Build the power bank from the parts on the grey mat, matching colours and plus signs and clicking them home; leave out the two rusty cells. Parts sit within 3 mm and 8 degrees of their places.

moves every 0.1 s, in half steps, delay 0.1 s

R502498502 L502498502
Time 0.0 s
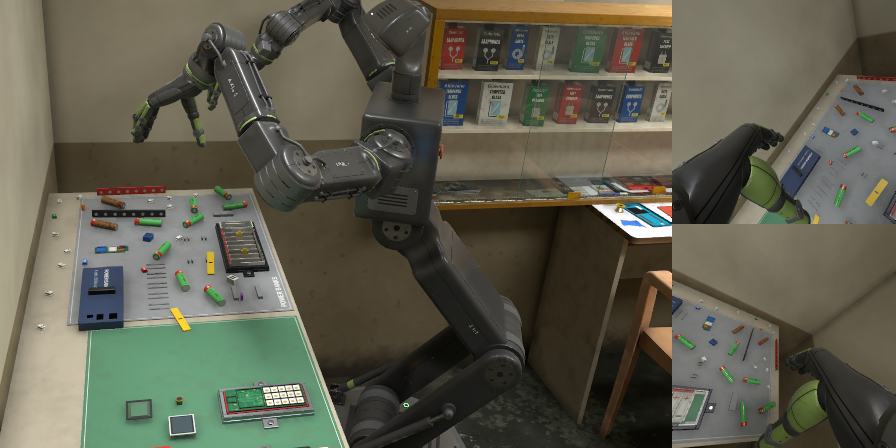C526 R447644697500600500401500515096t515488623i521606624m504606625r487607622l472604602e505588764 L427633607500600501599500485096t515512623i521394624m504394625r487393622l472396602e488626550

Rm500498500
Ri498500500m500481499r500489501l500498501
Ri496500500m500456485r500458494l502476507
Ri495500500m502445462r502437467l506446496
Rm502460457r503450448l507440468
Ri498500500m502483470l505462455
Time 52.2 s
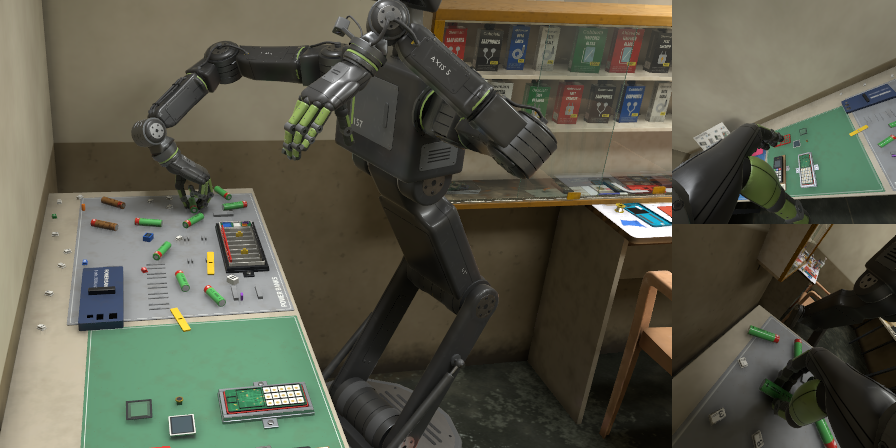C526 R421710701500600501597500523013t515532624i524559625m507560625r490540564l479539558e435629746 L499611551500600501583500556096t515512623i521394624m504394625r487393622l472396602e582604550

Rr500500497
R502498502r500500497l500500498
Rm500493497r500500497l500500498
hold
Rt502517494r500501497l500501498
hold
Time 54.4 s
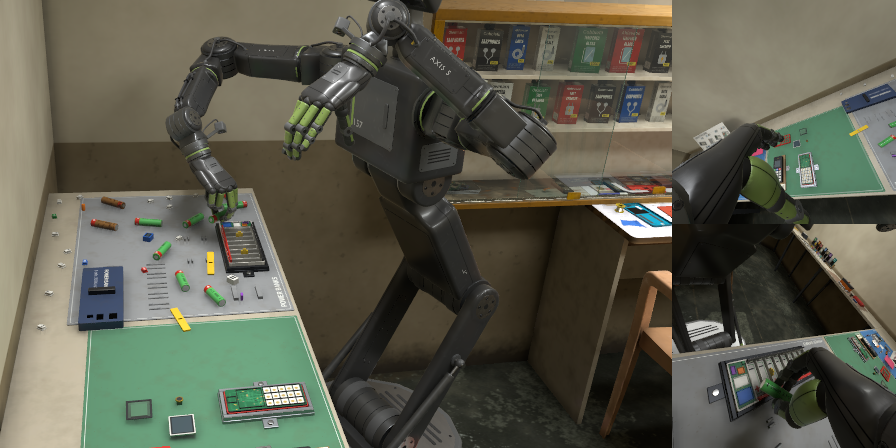C526 R446697657500600502577501436013t515532624i524559625m506560625r490542556l478542551e433625742 L499611551500600501583500556096t515512623i521394624m504394625r487393622l472396602e582605550

R554500408498558500500
R548500418498552500500
R543498427496546501500e489490433
R539502436496540501500e495516442 Le498498500
R534512450498532500500e498540455
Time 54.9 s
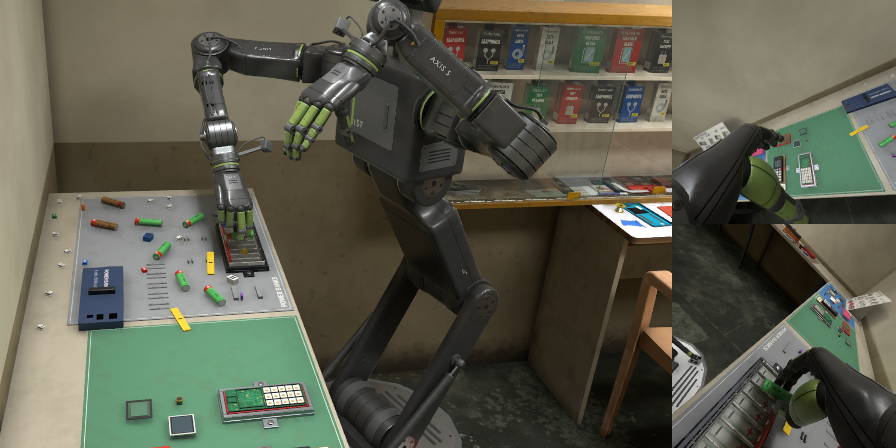C526 R459697634500600501538501408013t515532624i524560625m506560625r490542556l478542551e429619725 L499611550500600501583500556096t515512623i521394624m504394625r487393622l472396602e582604550

R523516466498524500500e501540467
R509518484e502522479
R502514498
R501506504
hold
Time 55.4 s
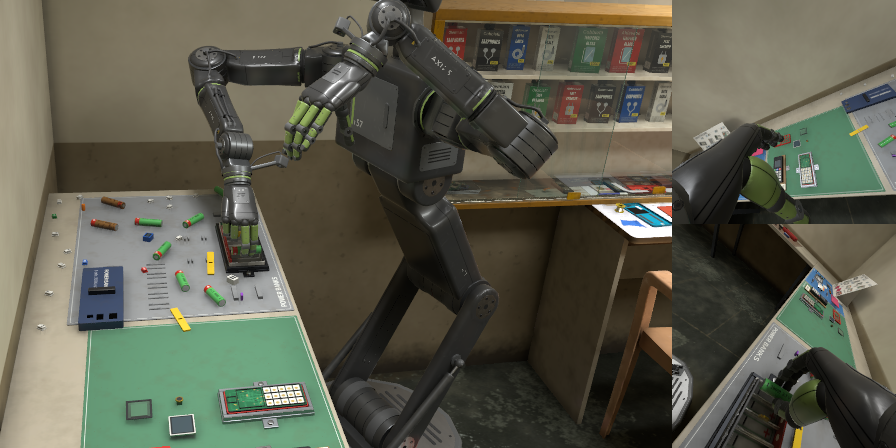C526 R463701628500600500525500403013t515532624i524560625m506560625r490542556l478542551e429626717 L499611550500600501583500556096t515512623i521394624m504394625r487393622l472396602e582604550

hold
hold
R502502502500506500500
R502506502500508500500
R503510503500506500500
R503512503
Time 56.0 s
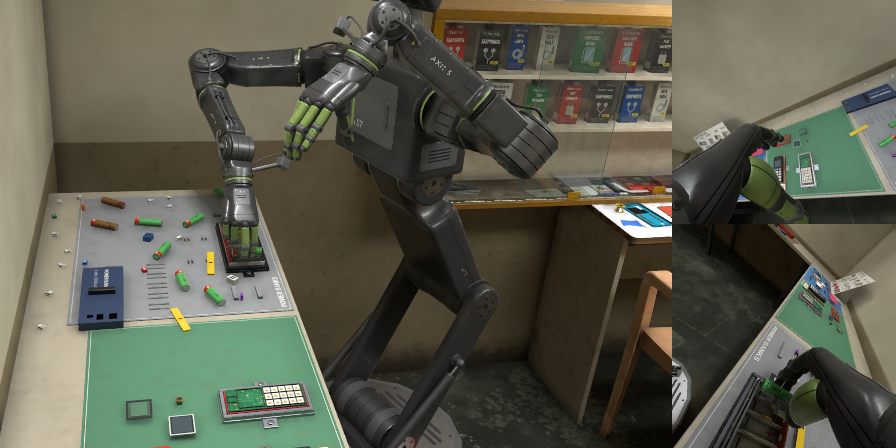C526 R464702628500600500522500402013t515532624i524560625m506560625r490542556l478542551e429628717 L499611550500600501583500556096t515512623i521394624m504394625r487393622l472396602e582604550

R500510502
R500504502
R500502502
Rt502513496i499493498m499494497r500501500
R501500504t501504499i500498499m500498499
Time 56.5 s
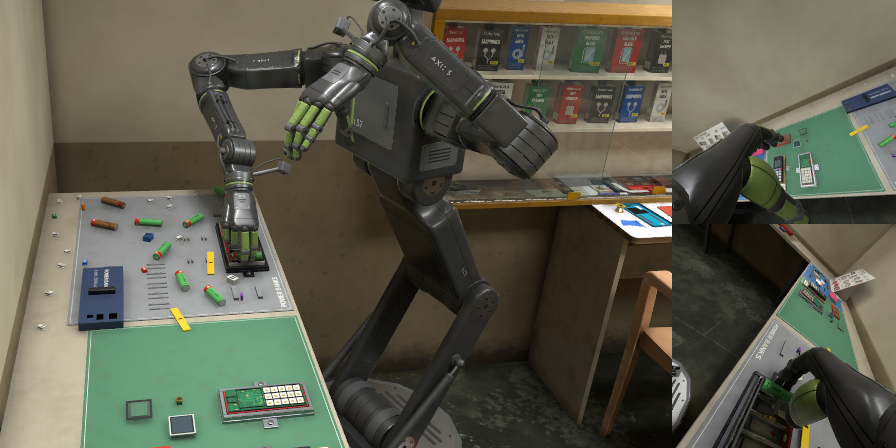C526 R464705628500600500521500402013t515532624i524560625m506560625r490542556l478542551e429630717 L499611550500600501583500556096t515512623i521394624m504394625r487393622l472396602e582604550

Rt500499500i500501500m500501500r500499500
Rt500497500i500503500m500503500r500499500
Rm500503500
hold
Rt500501500
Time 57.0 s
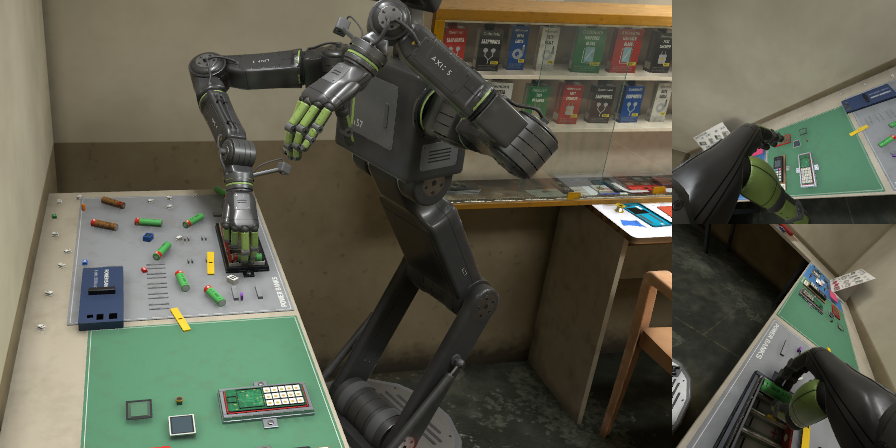C526 R464705628500600500521500402018t515529624i524562626m506563625r490542556l478542551e429630717 L499611550500600501583500556096t515512623i521394624m504394625r487393622l472396602e582604550

R500500502t500501500
R500498502i500502500m500501500r500499502l500499502
R500490502r500499504l500498504
R500480502502500502500t500499500
R499476506515498505500l500500503
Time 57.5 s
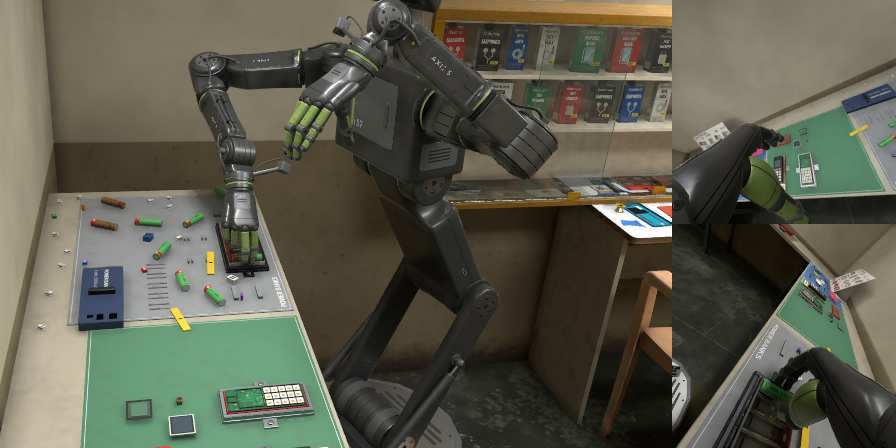C526 R464704628500600501521501402020t515530624i524564626m506564625r490541559l478540554e429630717 L499611550500600501583500556096t515512623i521394624m504394625r487393622l472396602e582604550

R500478510532496507500r500500504l500500503
R498482511541494507500
R500488510539494508500r500500504
R500500508524496505500l501500501
R501512506r500500502l501500501
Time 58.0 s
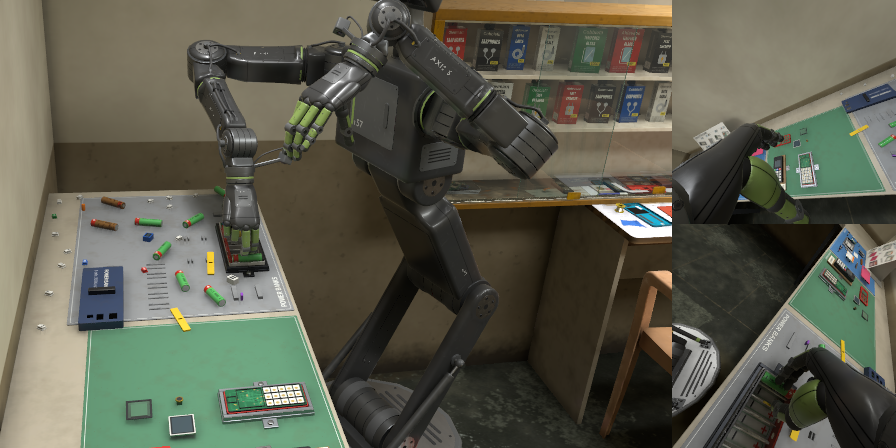C526 R463700631493595529524530408021t515529624i524565626m506564625r490541564l478540557e429620705 L499611550500600501583500556096t515512623i521394624m504394625r487393622l472396602e582604550

R499518506l501500501
R498522509e501508496
R498524511l500499501
R499522506i500504501m500502501
R500520508i500506502m500503502
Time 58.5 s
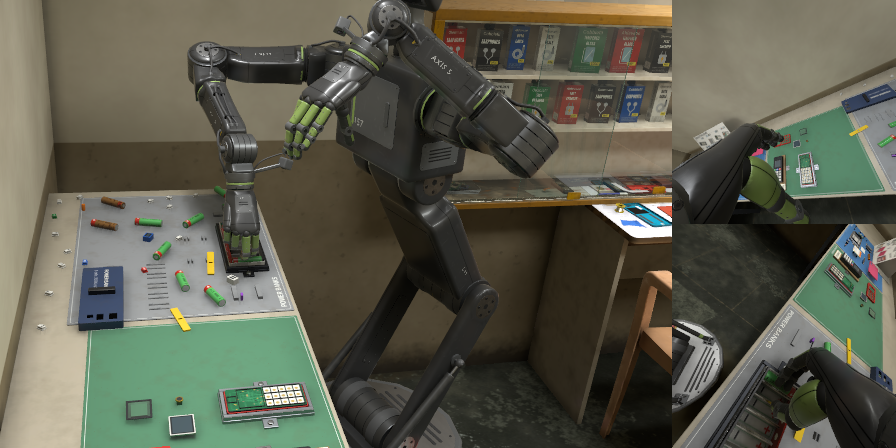C526 R463703631492595529524530408017t515529624i523560624m506562623r490541566l479539559e430621703 L499611551499600501583500556096t515512623i521394624m504394625r487393622l472396602e582604550

Ri501509502
Ri501511503m501506504
R496516511i501512503m501507504
R496512511i501513503m501508504
R498492509i502514503m501508504
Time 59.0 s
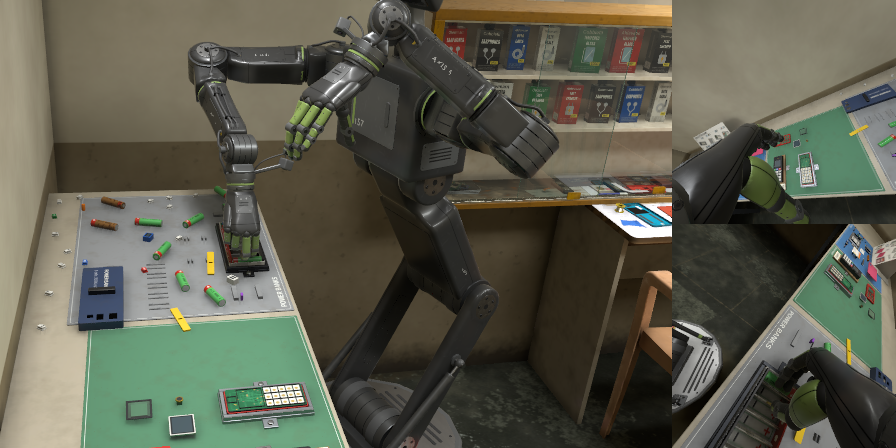C526 R463703631492595529524530408016t515529624i523559624m506562623r490541566l478539559e430621703 L499611551499600501583500556096t515512623i521394624m504394625r487393622l472396602e582604550

R496470509502502500500t500497500i501518502m501512504
R481462516498504500500i501515501m500510502
R459464529494506499500i500501500m500501499
R428480553489508498500i500493499m499496498
R398492569485512497500i500492499e501498616
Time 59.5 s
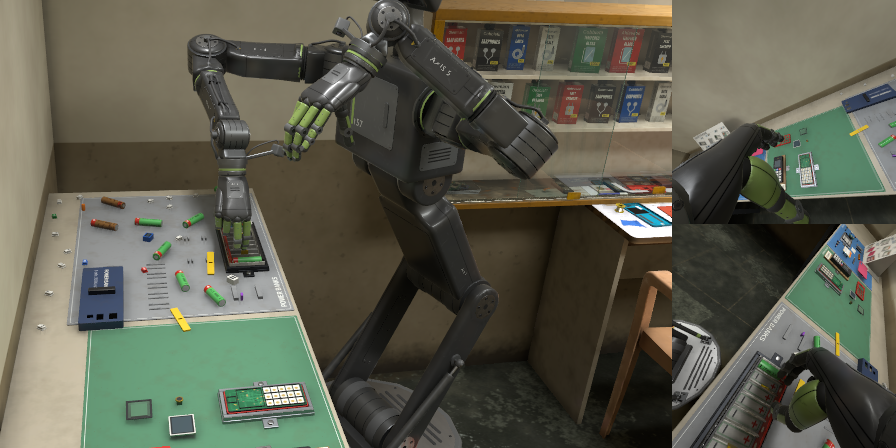C526 R456696636494596527521528406032t515526624i524575626m507572627r490541566l478539559e429618710 L499611550500600501583500556096t515512623i521394624m504394625r487393622l472396602e582604550

R379498582483514498500m500497499
R369498586483516498500
R368498588483516498500
R370498588481514498500i499499500
R379498582482514500500
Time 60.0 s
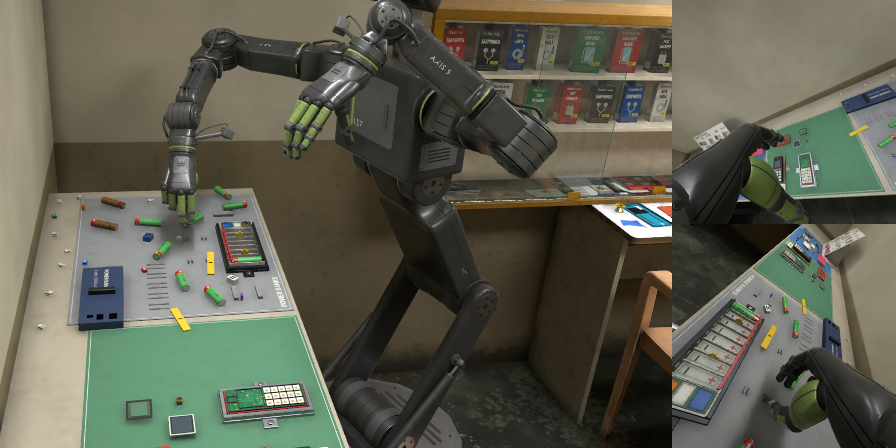C526 R423696657499599512508512401028t515526624i524569625m507568625r490541566l478539559e433620743 L499611551499600501583500556096t515512623i521394624m504394625r487393622l472396602e582604550

R391500573486512501500e520510543
R418512555490508500500
R445520537492506502500
R474516520496504501500
hold
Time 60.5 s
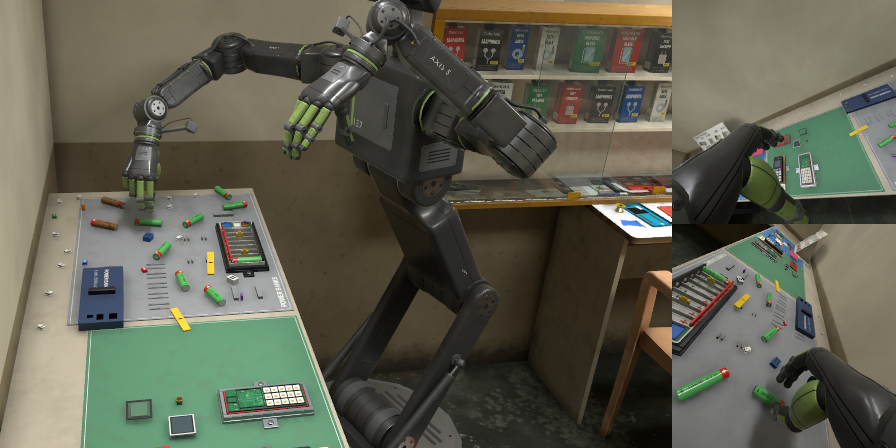C526 R399699672500600500499500400027t515526624i523568625m507568625r490541566l478539559e438625754 L499611551500600501583500556096t515512623i521394624m504394625r487393622l472396602e582604550

hold
hold
hold
hold
R521504495500496500500
R537508492500494500500
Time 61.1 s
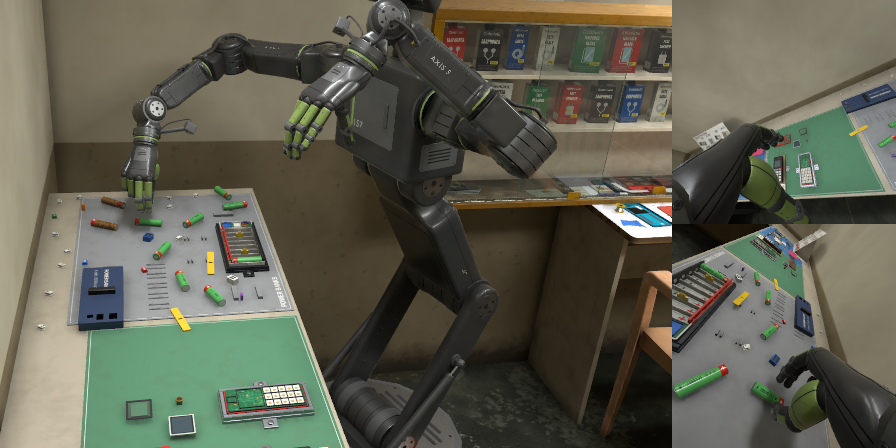C526 R399699672500600500499500400027t515526624i523568625m507568625r490541566l478539559e438625754 L499611551500600501583500556096t515512623i521394624m504394625r487393622l472396602e582604550

R527514494
R510520498
R502528502
R502534502
R502528500
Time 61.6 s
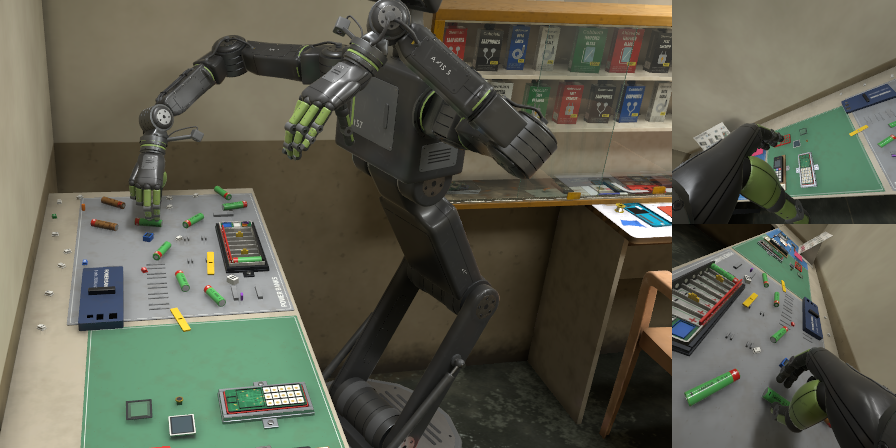C526 R404704671500600500501500400027t515526624i523568625m507568625r490541566l478539559e438627754 L499611551500600501583500556096t515512623i521394624m504394625r487393622l472396602e582604550

R502518500
R502508502
R502502502t500504500i500496500m500495500
hold
Ri500495500m500495500
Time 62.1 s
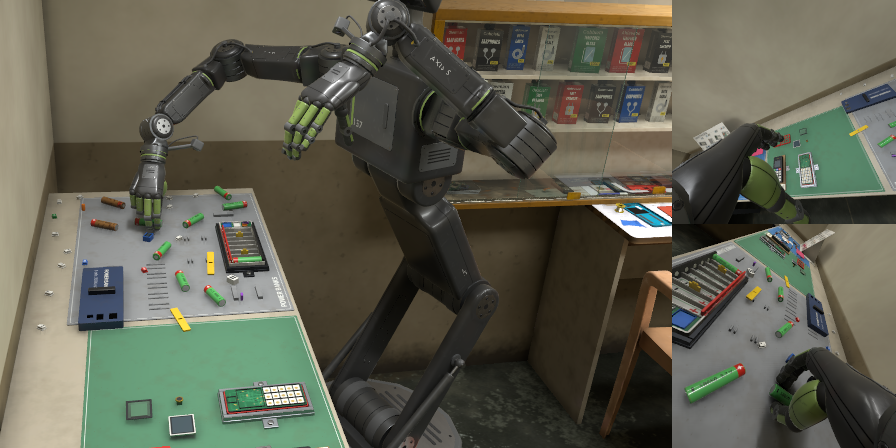C526 R404709671500600500501500400025t515527624i523567625m507567625r490541566l478539559e438629753 L499611551500600501583500556096t515512623i521394624m504394625r487393622l472396602e582604550

Rt500503500i500495500m500495500
Rt500503500i500495500m500495500
Rt500503500i500495500m500495500
Rt501500500i500499500m500499500
Rt501507498i500497499m499497498
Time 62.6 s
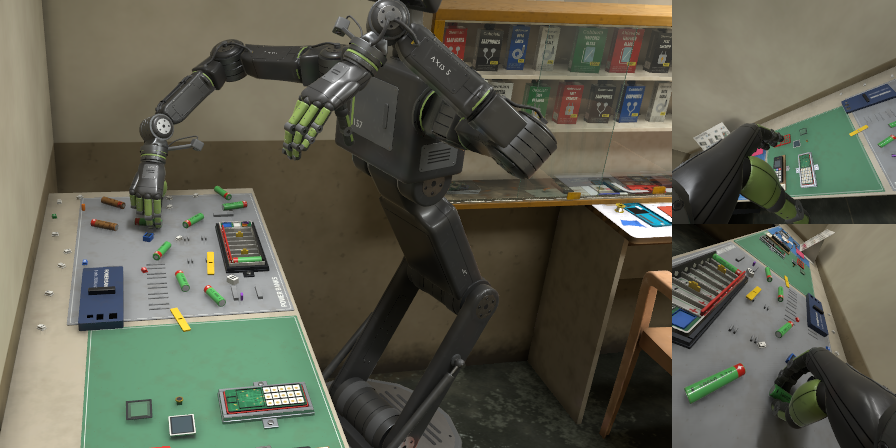C526 R404709671500600500501500400015t515530625i524560626m507560626r490541566l478539559e438629753 L499611551500600501583500556096t515512623i521394624m504394625r487393622l472396602e582604550

Rt501514496i499495498m499494497r500500497l501500498
Rt501518494i499492497m499492496
Rt501516495r500500497l501501497
Rt501516495i499491497m500491496r500500497
Rl501500498
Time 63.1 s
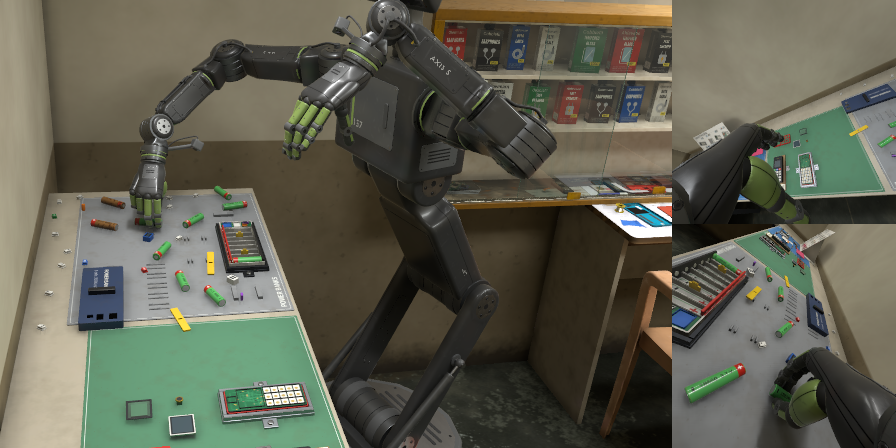C526 R404709671500600500501500400013t515532624i524560625m506560625r490541562l479540556e438629753 L499611551500600501583500556096t515512623i521394624m504394625r487393622l472396602e582604550

Rr500500497l500500498
hold
R500496502r500500497l500500498
R500480502
R504458499t502517495r499501498l500501498
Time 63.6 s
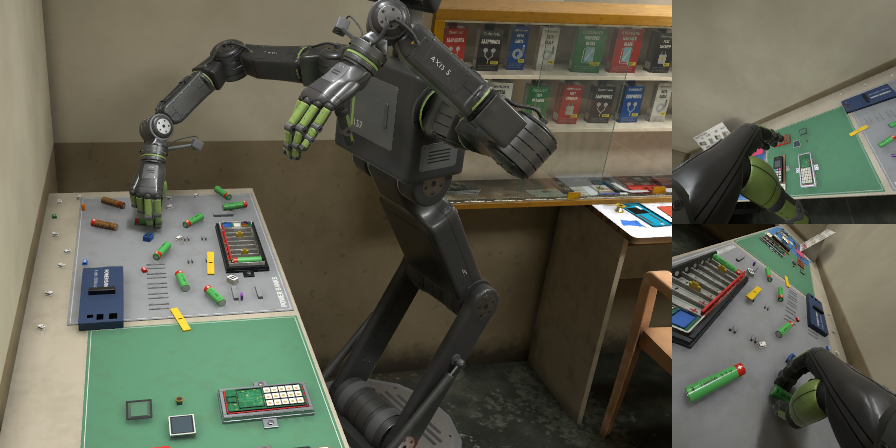C526 R404709671500600500501500400013t515532624i524559625m507559625r491540558l479540553e438629753 L499611551500600501583500556096t515512623i521394624m504394625r487393622l472396602e582604550

R522438487500498500500e502468510
R544434476500494500500
R575456457500492500500r500501499l500501499
R602484443500490500500
R620496431500486500500
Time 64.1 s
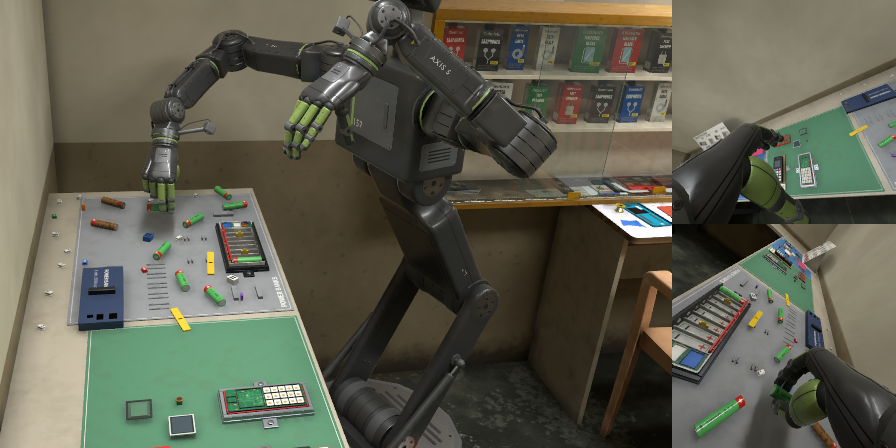C526 R416697664500600500506500400013t515532624i524559625m507559625r490542557l478541551e438623755 L499611551500600501583500556096t515512623i521394624m504394625r487393622l472396602e582604550

R627498425500486500500r500501499e476494446
R633498424500486500500e472494428
R631498424498486498500e472498420
R624500430498488498500
R611500439500488500500
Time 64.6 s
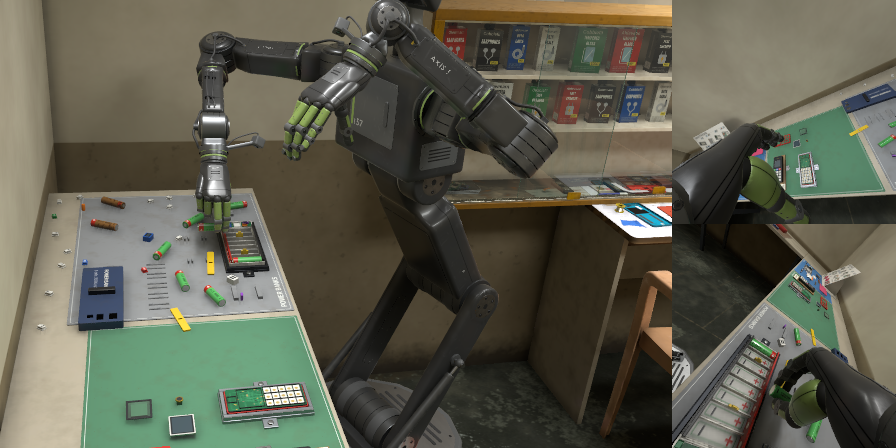C526 R450697644500600500519500402013t515532624i524559625m507559625r490543556l478542551e432622740 L499611550500600501583500556096t515512623i521394624m504394625r487393622l472396602e582604550

R584506455500492500500
R557514469500494498500
R528518486
R508516498498500500500
R499510504
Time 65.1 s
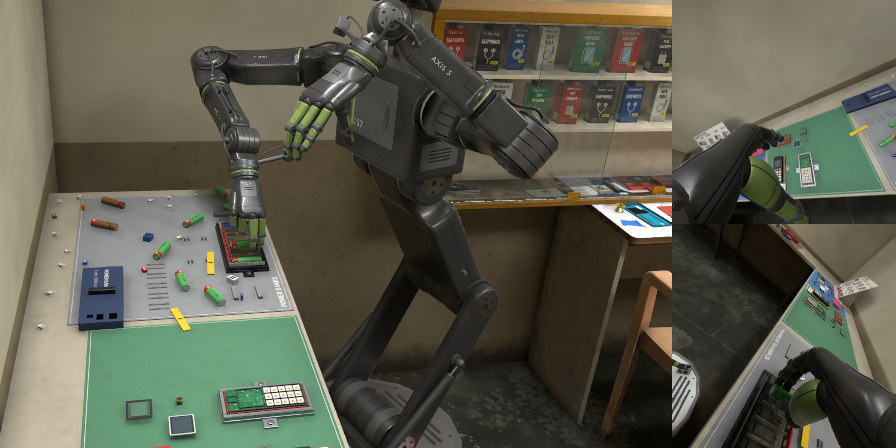C526 R467700634500600501525501403013t515532624i524559625m507559625r490543556l478542551e429628723 L499611550500600501583500556096t515512623i521394624m504394625r487393622l472396602e582604550

hold
hold
hold
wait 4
R502502502
R502508502500502500500
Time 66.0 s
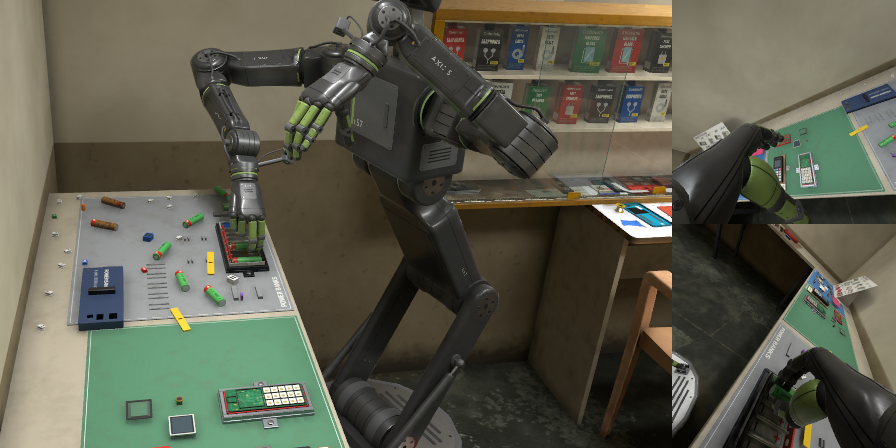C526 R466701634500600500525500403013t515532624i524559625m507559625r490543556l478542551e429629723 L499611550500600501583500556096t515512623i521394624m504394625r487393622l472396602e582604550

R502512502
R502512502
R502510502
R500506502
hold
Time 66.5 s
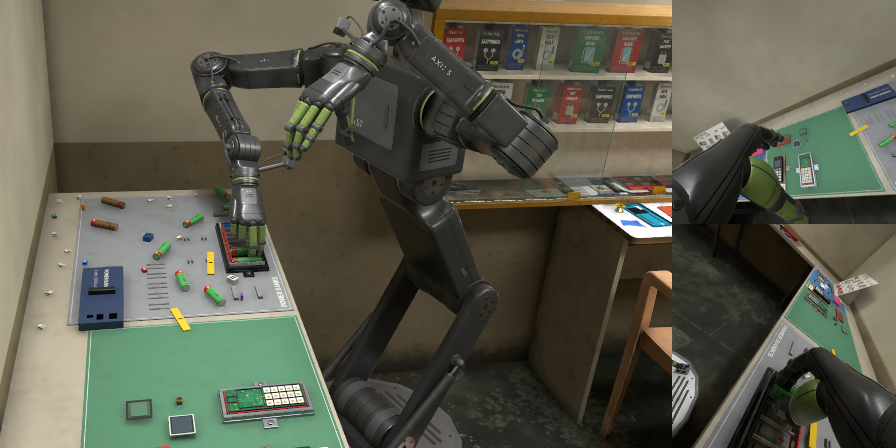C526 R467704634500600500524500403013t515531624i524559625m507559625r490543556l478542551e430631723 L499611550500600501583500556096t515512623i521394624m504394625r487393622l472396602e582604550

Rt502513496i499494498m499494498
R498504502t501504499i499498499m500498499
Rt500499500i500501500m500501500
R499504504t500497500i500504500m500504500
hold
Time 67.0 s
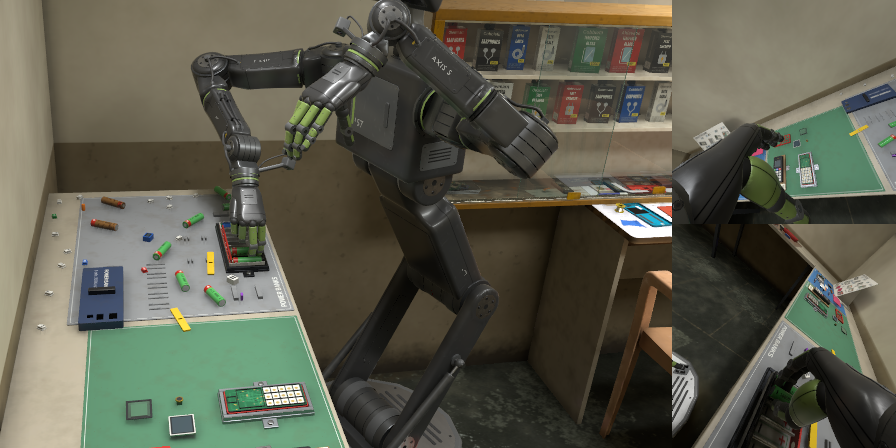C526 R467704634500600500524500403015t515529624i524559625m506559625r490543556l478542551e430632723 L499611551499600501583500556096t515512623i521394624m504394625r487393622l472396602e582604550

hold
hold
Rt500501500i501504501m501504501
Rm501504502
R500494502i501505502
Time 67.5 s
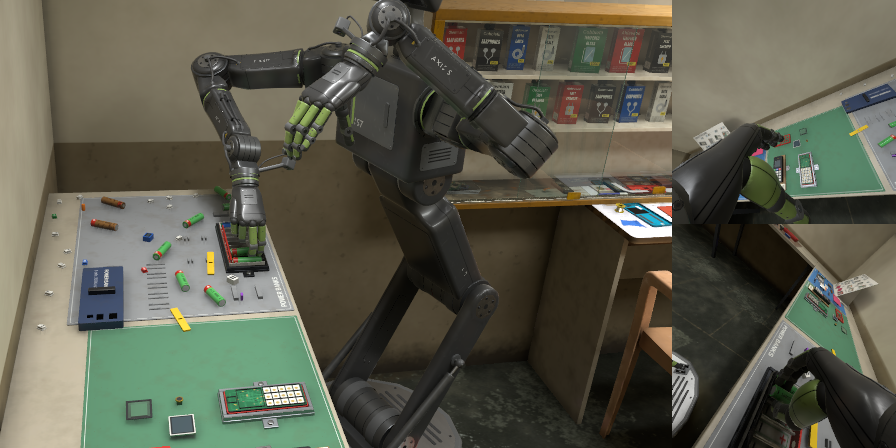C526 R467704634500600500524500403017t515528624i524560624m507561624r490543556l478542551e430632723 L499611551500600501583500556096t515512623i521394624m504394625r487393622l472396602e582604550

R498484500504500501500m500504502
R490478502517500504500i500504501m500504501
R483480506533500509500m500502500r500499502l500499501e493448448
R479484507539498510500i499500499m500500499r500497503l501497503e496444435
R481490506537498510500r500498506l501498505
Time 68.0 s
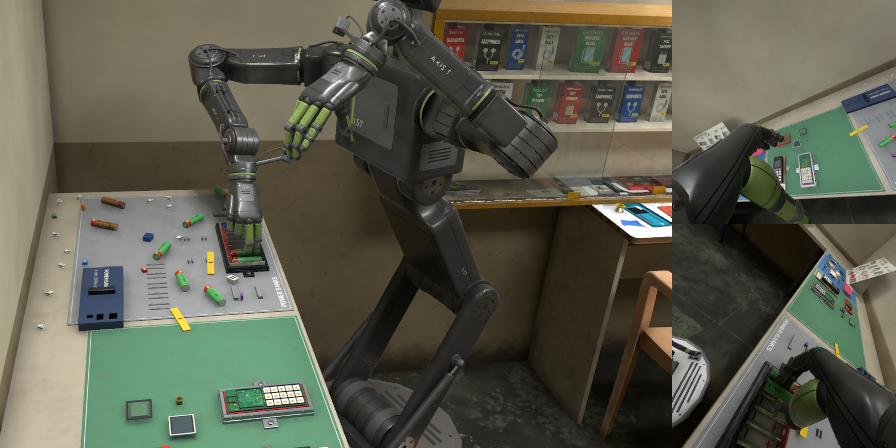C526 R464701635496599516524517404022t515529624i524565626m507566626r490542557l478541552e429625717 L499611551500600501583500556096t515512623i521394624m504394625r487393622l472396602e582604550

R489500506524500505500r500499504
R497510505509500502500r500500503l500500502
R499516506r500500502l500500502
R500522508r500500502
R498526511i501502502m499501501r500500502
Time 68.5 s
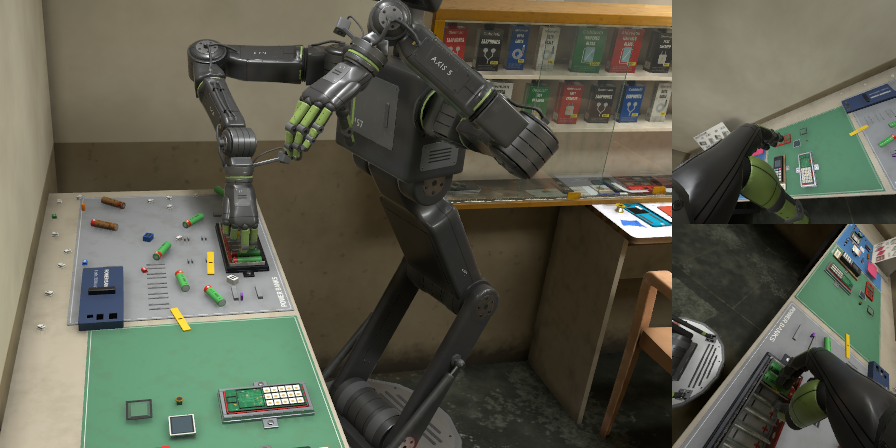C526 R462701636492595530524531408019t515529624i523562624m507564624r490540563l478539557e429621709 L499611551499600501583500556096t515512623i521394624m504394625r487393622l472396602e582604550

R498524509i501504502r500500502l501500502
R499518506i501506502m500504503r500500502
Ri502509502m500506503l500500501
Ri502511503m500508504
Ri502512503m500509504
R498512509i502513504m500510505
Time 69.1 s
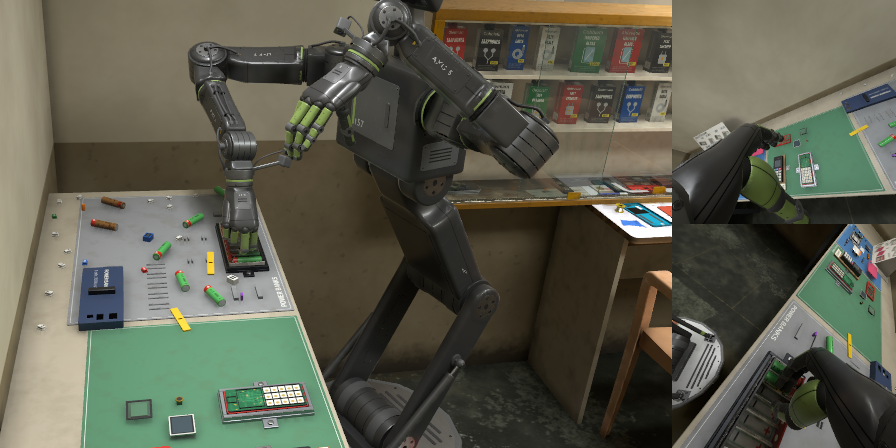C526 R462703636492595529524530408015t515529624i523558623m506560623r490540565l478539559e429622709 L499611551499600501583500556096t515512623i521394624m504394625r487393622l472396602e582604550

R498490509i502515504m500511505
R496468511502498500500t500496500i502519503m500515505
R484462520498490498500i502516501m500513502
R470466539493480497500i500503499m500501499
R451478564489466494500i499493499m500495498l500500501
